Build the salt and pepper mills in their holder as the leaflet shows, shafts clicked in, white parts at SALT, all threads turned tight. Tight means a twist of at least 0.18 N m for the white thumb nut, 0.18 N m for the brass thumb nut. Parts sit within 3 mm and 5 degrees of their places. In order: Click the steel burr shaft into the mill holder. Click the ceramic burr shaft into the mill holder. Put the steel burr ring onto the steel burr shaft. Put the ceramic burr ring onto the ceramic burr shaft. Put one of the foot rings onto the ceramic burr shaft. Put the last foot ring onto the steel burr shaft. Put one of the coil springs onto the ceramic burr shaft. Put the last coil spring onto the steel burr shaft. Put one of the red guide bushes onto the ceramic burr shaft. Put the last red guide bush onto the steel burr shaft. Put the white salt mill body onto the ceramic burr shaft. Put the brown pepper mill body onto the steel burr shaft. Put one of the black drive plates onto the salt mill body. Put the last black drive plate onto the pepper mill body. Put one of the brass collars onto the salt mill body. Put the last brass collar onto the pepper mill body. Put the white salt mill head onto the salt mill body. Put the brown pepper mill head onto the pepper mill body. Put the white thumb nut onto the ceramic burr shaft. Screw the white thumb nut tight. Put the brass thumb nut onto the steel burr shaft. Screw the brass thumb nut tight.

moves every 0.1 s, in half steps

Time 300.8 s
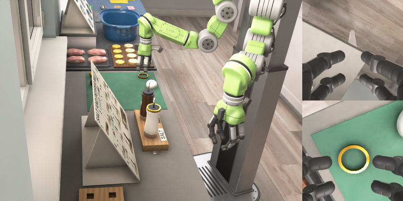C531 R507710677500600500484500401048t519468631i518532630m482532630r482468630e583662671 L572672481501600500560500420021t518518647i518482647m482482646r482518647e600635548

R501500503500498500500
hold
hold
hold
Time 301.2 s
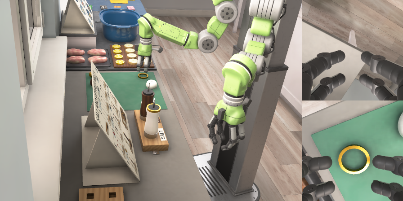C531 R507710678500600500485500401048t519468631i518532630m482532630r482468630e583662671 L572672481501600500560500420021t518518647i518482647m482482646r482518647e600635548

R501526498
R501552496
R503556499
R502540501
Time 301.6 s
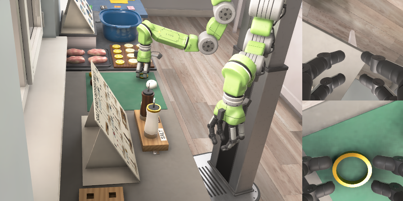C531 R507718677501600500485501401048t519468631i518532630m482532630r482468630e583664671 L572672481501600500560500420021t518518647i518482647m482482646r482518647e600635548

R501522503
R501506503
Ri500500501
Rt499500500m500500501
Rt499502500i500497501m500498501r500502501
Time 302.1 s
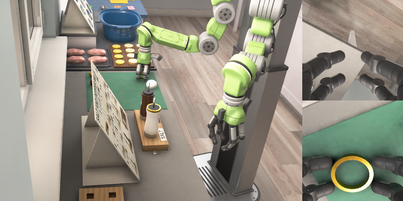C531 R507721677500600500485500401048t519468630i518532630m482532630r482468630e584664671 L572672481500600500560500420021t518518647i518482647m482482646r482518647e600635548

Rt500508500i500492501m500492501r500508501
Rt500511500i500488500m500488500r500512500
Rt500510500i500488500m500488500r500512500
Rt500500499i500499499m500499499r500501499
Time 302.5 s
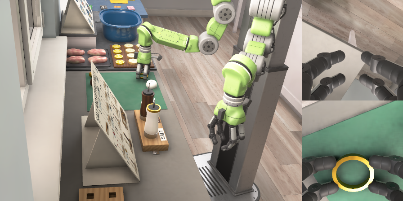C531 R507720677500600500485500401039t518473632i518528631m482528631r482473631e584664671 L572672481500600500560500420021t518518647i518482647m482482646r482518647e600635548

Rt500502497i500495497m500495497r500503497
Rt500504497i500492496m500491496r500507496
Rt500505498i500491497
R502498501
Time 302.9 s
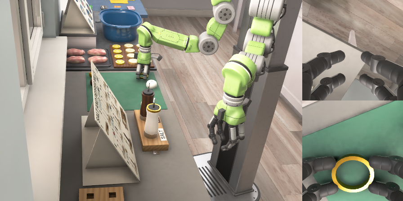C531 R507721677500600500485500401039t518473630i518527630m482527630r482473630e584664671 L572672481501600500560500420021t518518647i518482647m482482646r482518647e600635548

R501478496t500505498
R500454487r500508497
R495438462
R492434433498502499500
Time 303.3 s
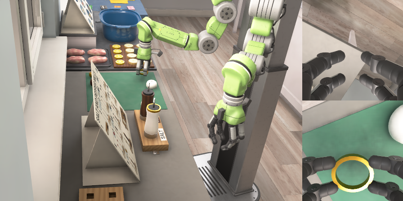C531 R506711671500600500485500401039t519472631i518527630m482527630r482473630e583663671 L572672481501600500560500420021t518518647i518482647m482482646r482518647e600635548

R486436414
R485442407
R485446405
R485446405
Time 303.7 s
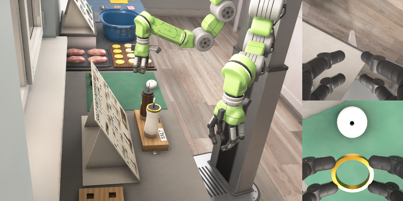C531 R503701654500600501484500401039t519472631i518527630m482527630r482473630e575660671 L572672481501600500560500420021t518518647i518482647m482482646r482518647e600635548

R488446404
R491446403
R495448402
R499448404
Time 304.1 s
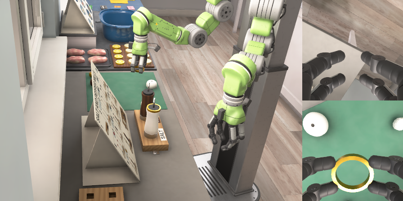C531 R501688631500600501484500401039t519472631i518527630m482527630r482473630e565654666 L572672481501600500560500420021t518518647i518482647m482482646r482518647e600635548

R503450403
R508452403498502499500
R515454401
R518454402
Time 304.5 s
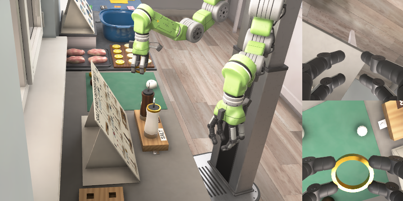C531 R503679610500600501483501401039t519472631i518527630m482527630r482473630e558645657 L572672481501600500560500420021t518518647i518482647m482482646r482518647e600635548

R522456404497500501500
R525458403
R527460401
R527460403
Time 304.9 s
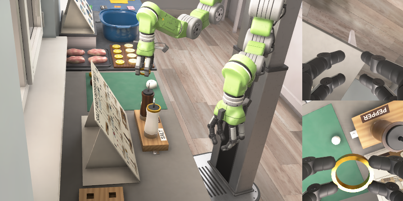C531 R508670588500600501483501402039t519472631i518527630m482527630r482473630e554636645 L572672481501600500560500420021t518518647i518482647m482482646r482518647e600635548

R527464403
R527474408498502499500
R520500433
R511524464
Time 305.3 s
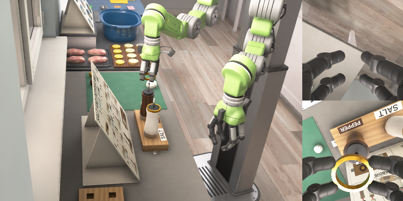C531 R512667572500600501482501402039t519472631i518527630m482527630r482473630e551631632 L572672481501600500560500420021t518518647i518482647m482482646r482518647e600635548

R504522489
R500508500
hold
hold
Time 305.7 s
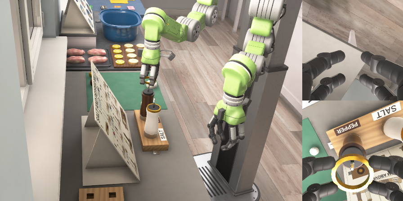C531 R512670570500600500482500402039t519472631i518527630m482527630r482473630e551634631 L572672481501600500560500420021t518518647i518482647m482482646r482518647e600635548

R501514503
R501530503e504520506
R501546503e507520509
R501554504497500501500e509524512 L501498503
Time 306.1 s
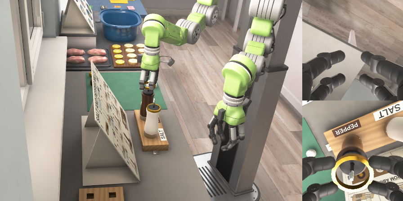C531 R512677570500600500482500402039t519472631i518527630m482527630r482473630e551637632 L572672481500600500561500420021t518518647i518482647m482482646r482518647e600635548

R502546505
R503532503
hold
R501504503
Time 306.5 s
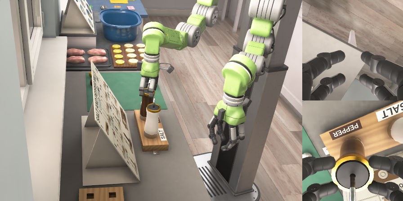C531 R512683570500600499482499402039t519472631i518527630m482527630r482473630e552641634 L572672481501600500561500420021t518518647i518482647m482482646r482518647e600635548

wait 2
Rt500504498i500494498m500494498r500506498
Rt500501499i500498499m500498499r500502499
Rt500499500i500501500m500501500r500499500
Rt500498500
Rt500498500i500502500m500502500r500498500
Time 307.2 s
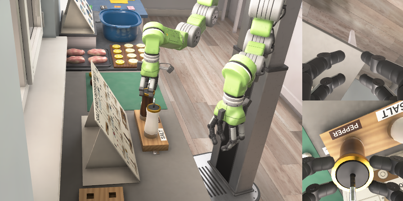C531 R512683570500600499482499402041t519471630i518528630m482528630r482471631e552642634 L572672481501600500560500420021t518518647i518482647m482482646r482518647e600635548

Rt500497500i500503500m500503500r500498500
Rt500497500i500504500m500503500r500497500
Ri500503500m500503500
hold
hold
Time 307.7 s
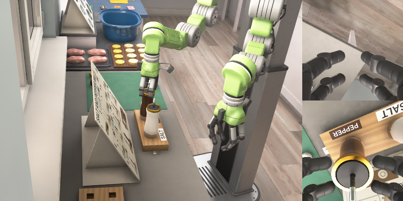C531 R512683570500600499482499402048t519468630i518532630m482532630r482468631e552642634 L572672481501600500560500420021t518518647i518482647m482482646r482518647e600635548

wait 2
R501494503e498496495 L501492503e499494497
R501482503e498484495 L501480503e500480500
R501466503500500500500e498470495 L501466503e499468497
R501460503e497462497 L501458503e499464497
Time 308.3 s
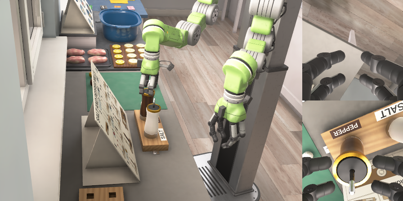C531 R512680570500600499482499402048t519468630i518532630m482532630r482468631e552638633 L572668481501600500560500420021t518518647i518482647m482482646r482518647e600632548

R501466503e499466497 L501464503e500468500
R501480503e500476500 L501480503e500480500
Re499490497 Le500494500
hold
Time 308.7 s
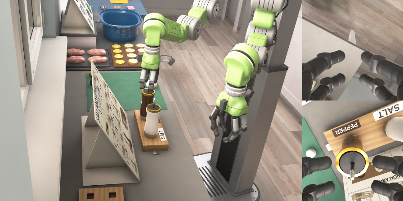C531 R512675570500600500482499402048t519468630i518532630m482532630r482468631e552633633 L572664481500600500560500420021t518518647i518482647m482482646r482518647e600627548

hold
hold
R513478517500504500500
R521458537500514500500
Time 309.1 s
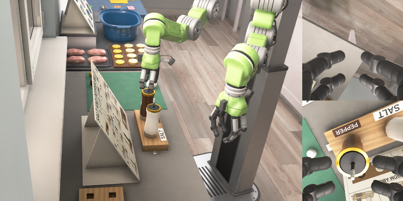C531 R513674571500600500481500402048t519468630i518532630m482532630r482468631e553633634 L572664481501600500560500420021t518518647i518482647m482482646r482518647e600627548

R500464566500536500500
R469484591501558498500
R450498603501570498500
R446504602503576499500
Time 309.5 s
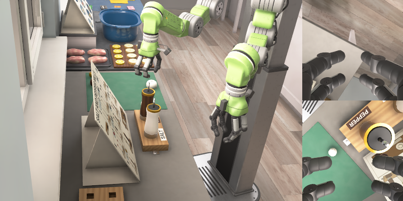C531 R509669587500600499448499415048t519468630i518532630m482532630r482468631e554634644 L572664481500600500561500420021t518518647i518482647m482482646r482518647e600627548

R451514595503578499500
R458520587502580501500
R465528579502580501500
R470532570502580501500
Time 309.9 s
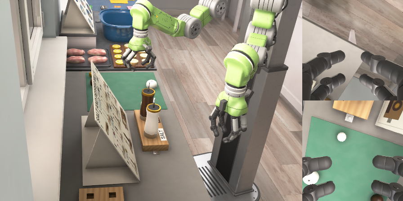C531 R501673604500600499413500451048t519468630i518532630m482532630r482468631e554639653 L572664481501600500560500420021t518518647i518482647m482482646r482518647e600627548

R477540564502578501500
R481544557502578501500
R486550550500578500500
R491550543500576500500
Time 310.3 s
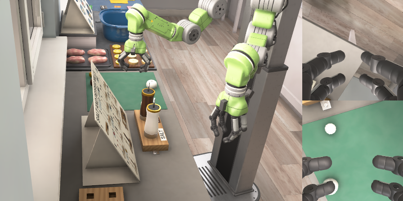C531 R496681616500600500400500507048t519468630i518532630m482532630r482468631e555648657 L572664481500600500560500420021t518518647i518482647m482482646r482518647e600627548

R497540533502556501500
R499530525502536501500
R501524520499526502500
R501524520499524502500e511510510
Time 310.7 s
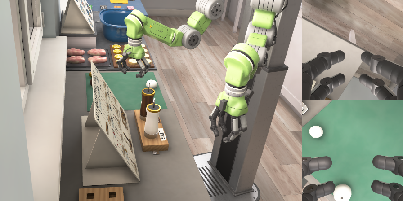C531 R495690622500600500410500543048t519468630i518532630m482532630r482468631e557655660 L572664481501600500560500420021t518518647i518482647m482482646r482518647e600627548

R499524519500524500500
R502524524500522500500
R512536538500506500500
R521546552500486500500
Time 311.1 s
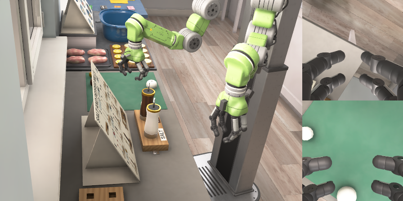C531 R496696628500600500417500556048t519468630i518532630m482532630r482468631e560659663 L572664481500600500561500420021t518518647i518482647m482482646r482518647e600627548

R529546555500462500500
R532532546500438500500
R534520536500424500500
R530512530500422500500
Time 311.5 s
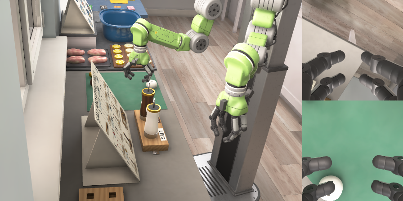C531 R502704638500600500402500519048t519468630i518532630m482532630r482468631e570662668 L572664481500600500561500420021t518518647i518482647m482482646r482518647e600627548

R528508527500422500500
R527508525502422501500
R529508525500420500500
R529508525500422500500
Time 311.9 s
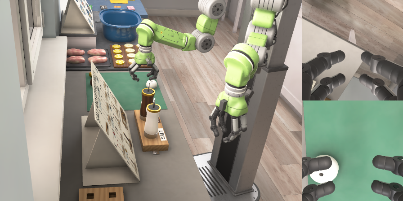C531 R508706643500600500407500462048t519468630i518532630m482532630r482468631e577662672 L572664481501600500560500420021t518518647i518482647m482482646r482518647e600627548

R528508527500422500500
R528508527500422500500e530502511
R529508525500422500500e530502511 L501498503
R527508525500422500500e532500512
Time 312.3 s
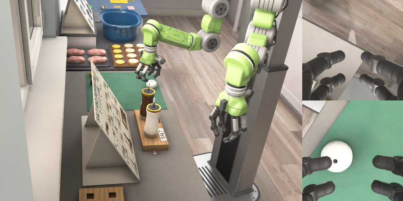C531 R514707648500600499443499418048t519468630i518532630m482532630r482468631e584662674 L572664481501600500560500420021t518518647i518482647m482482646r482518647e600627548

R525508524502428501500e529496508
R522506521500438500500e525496507
R516504514500460500500e516496504
R508502507500482500500e506498502
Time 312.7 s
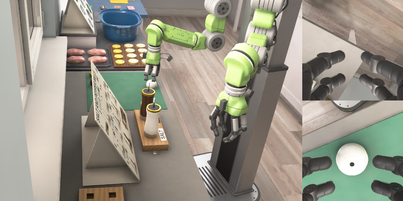C531 R518709652500600499483499402048t519468630i518532630m482532630r482468631e590661676 L572664481501600500560500420021t518518647i518482647m482482646r482518647e600627548

Re500500500
hold
hold
R502518501
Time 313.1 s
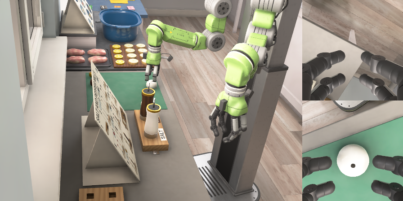C531 R518709652500600500485500401048t519468630i518532630m482532630r482468631e590661676 L572664481501600500560500420021t518518647i518482647m482482646r482518647e600627548

R504544501
R504552501
R501546503
R499528502
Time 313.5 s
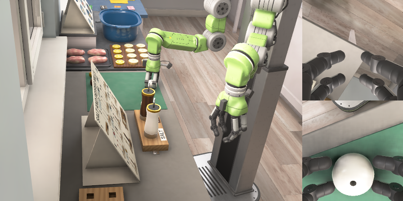C531 R518719652500600500485500401048t519468630i518532630m482532630r482468631e591661676 L572664481501600500560500420021t518518647i518482647m482482646r482518647e600627548

hold
R502500501
R504498501500500500500
hold
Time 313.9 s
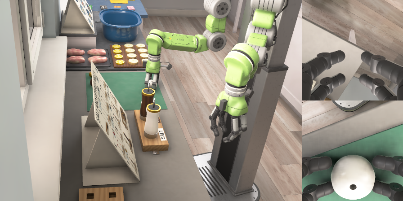C531 R519720652500600500485500401048t519468630i518532630m482532630r482468631e591661677 L572664481501600500560500420021t518518647i518482647m482482646r482518647e600627548

hold
R499500502t500501500i500499500m500499500r500501500
Rt500506500i500493500m500493500r500507500
Rt500512500i500488500m500488500r500512500
Ri500488500m500488500r500512500
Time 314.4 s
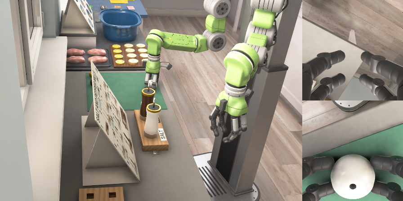C531 R518720652500600500485500401039t519473631i518528631m482528631r482473631e591661676 L572664481501600500560500420021t518518647i518482647m482482646r482518647e600627548

Rt500501500i500499500m500499500r500501500
Rt500501498i500496497m500496497r500503497
Rt500503497i500493496m500492496r500507496
Rt500505497i500491495m500491495r500509495
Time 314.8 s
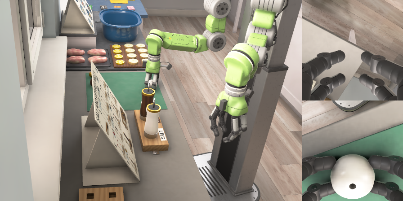C531 R518720652500600500485500401038t519473631i518527630m482527631r482473631e591661676 L572664481501600500560500420021t518518647i518482647m482482646r482518647e600627548

Ri500492497m500492497
R503482499r500508497
R501458492
R501436468
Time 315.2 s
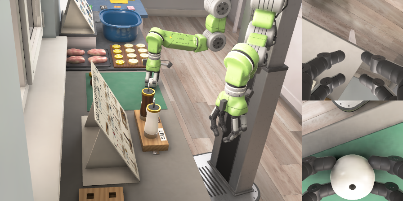C531 R518716651500600500485500401037t519473630i518526630m482526630r482474630e591661677 L572664481501600500560500420021t518518647i518482647m482482646r482518647e600627548

R502428441
R501426420
R500430411
R499434408
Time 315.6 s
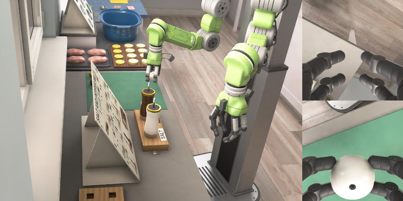C531 R518701636500600500485500401037t519474630i518526630m482526630r482474630e581661674 L572664481501600500560500420021t518518647i518482647m482482646r482518647e600627548

R499436408498502499500
R501434409
R503432410
R503430410
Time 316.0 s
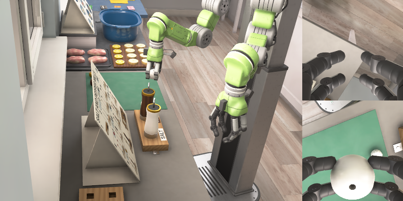C531 R518687616500600501484500401037t519474630i518526630m482526630r482474630e570653666 L572664481501600500560500420021t518518647i518482647m482482646r482518647e600627548

R503432410
R501432409
R500432406498502499500
R501436404
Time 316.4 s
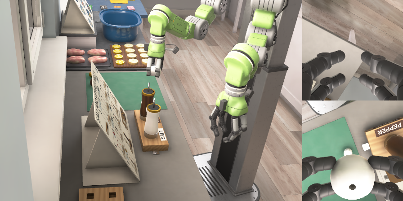C531 R518675599500600501484501401037t519474630i518526630m482526630r482474630e562639653 L572664481501600500560500420021t518518647i518482647m482482646r482518647e600627548

R501442403
R501452398
R500462394
R501474392
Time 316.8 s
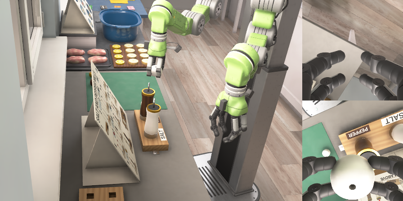C531 R518664574500600501483501401037t519474630i518526630m482526630r482474630e555628636 L572664481501600500560500420021t518518647i518482647m482482646r482518647e600627548

R502486390
R501496398
R502504413
R501508432
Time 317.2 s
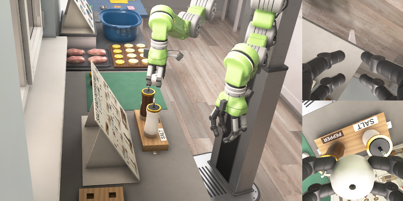C531 R518663553501600502483502402037t519474630i518526630m482526630r482474630e550625618 L572664481501600500560500420021t518518647i518482647m482482646r482518647e600627548

R502510448
R500520460497502501500
R500532466
R500528477
